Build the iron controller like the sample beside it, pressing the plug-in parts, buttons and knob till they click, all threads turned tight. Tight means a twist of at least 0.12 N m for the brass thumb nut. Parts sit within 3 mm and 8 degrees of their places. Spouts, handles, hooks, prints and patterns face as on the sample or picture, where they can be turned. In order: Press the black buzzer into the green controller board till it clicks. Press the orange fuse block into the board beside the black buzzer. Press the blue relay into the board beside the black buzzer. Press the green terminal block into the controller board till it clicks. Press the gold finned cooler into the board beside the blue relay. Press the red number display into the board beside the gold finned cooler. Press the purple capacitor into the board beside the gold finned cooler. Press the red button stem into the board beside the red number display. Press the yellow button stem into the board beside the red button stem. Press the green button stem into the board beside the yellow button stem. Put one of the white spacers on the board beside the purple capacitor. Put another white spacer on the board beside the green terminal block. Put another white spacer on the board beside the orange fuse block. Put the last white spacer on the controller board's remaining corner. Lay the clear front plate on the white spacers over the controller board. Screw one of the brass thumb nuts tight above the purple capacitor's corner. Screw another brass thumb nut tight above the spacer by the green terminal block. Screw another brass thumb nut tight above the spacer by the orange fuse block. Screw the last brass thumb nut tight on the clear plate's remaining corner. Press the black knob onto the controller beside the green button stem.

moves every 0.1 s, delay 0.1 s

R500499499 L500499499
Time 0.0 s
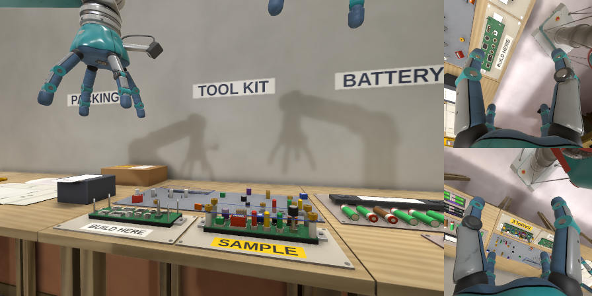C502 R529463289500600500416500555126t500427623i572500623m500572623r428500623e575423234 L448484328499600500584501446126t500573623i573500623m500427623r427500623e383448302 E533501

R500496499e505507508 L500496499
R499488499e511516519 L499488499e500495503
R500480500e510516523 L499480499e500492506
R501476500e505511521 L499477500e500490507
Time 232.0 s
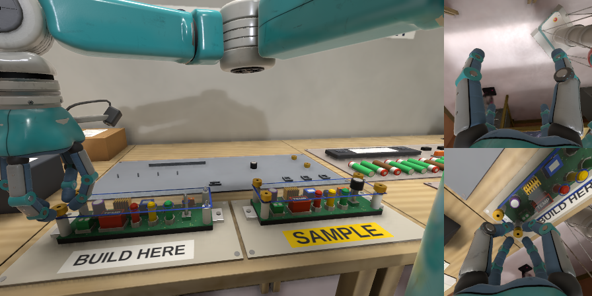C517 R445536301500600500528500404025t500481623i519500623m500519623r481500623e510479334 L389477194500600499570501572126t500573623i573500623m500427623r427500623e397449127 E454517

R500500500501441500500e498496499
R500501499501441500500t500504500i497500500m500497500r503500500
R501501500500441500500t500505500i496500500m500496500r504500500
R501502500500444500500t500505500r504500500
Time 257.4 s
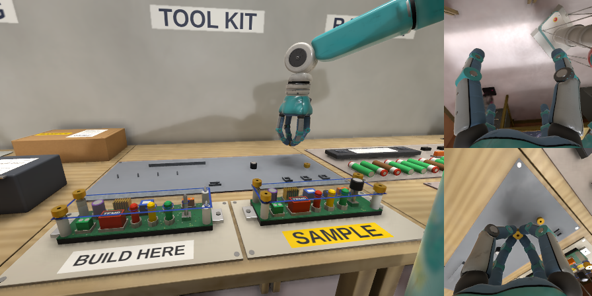C517 R547534375500600500511500401011t500488622i512500622m500512621r488500622e600458330 L389477194500600499569501572126t500573623i573500623m500427623r427500623e397449127 E454517

R465499465500472500500
R465499465500470500500
R465499465500468500500
R465499465500468500500
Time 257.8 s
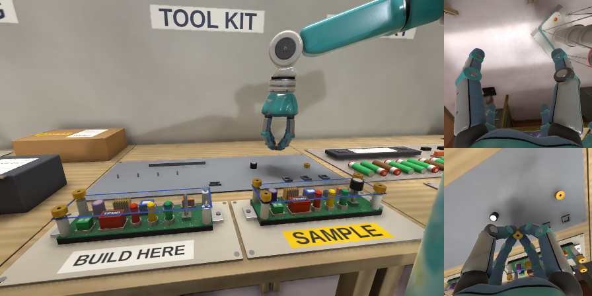C517 R532533359500600500551500414011t500488622i512500622m500512621r488500622e597460332 L389477194500600499569501572126t500573623i573500623m500427623r427500623e397449127 E454517

R466499464499469500500
R466499464499470500500e474515516
R465499465500471500500e470515517
R465499465500472500500e466516516 Le500500500
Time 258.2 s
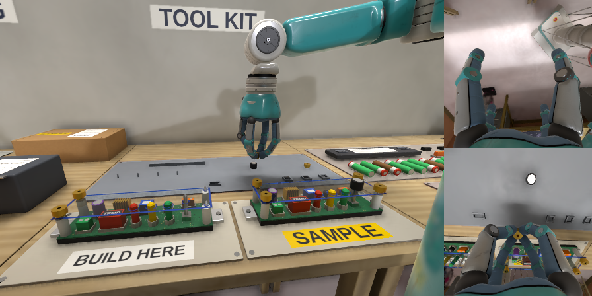C517 R517533344500600500585500447011t500488622i512500622m500512621r488500622e588467339 L389477194500600499569501572126t500573623i573500623m500427623r427500623e397449127 E454517

R465499465500475500500
R466500465500478500500
R469499468500482501500
R474501472500487501500
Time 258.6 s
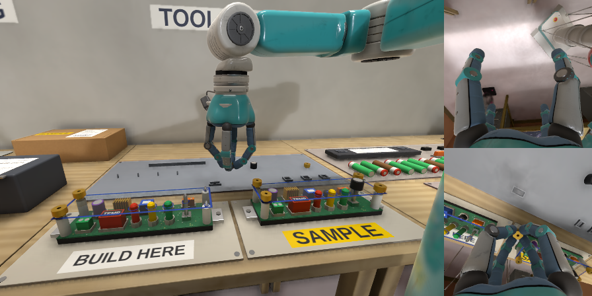C517 R501533328500600500599500484011t500488622i512500622m500512621r488500622e572474346 L389477194500600499569501572126t500573623i573500623m500427623r427500623e397449127 E454517

R482503480500493500500
R489504488
R495502495
hold
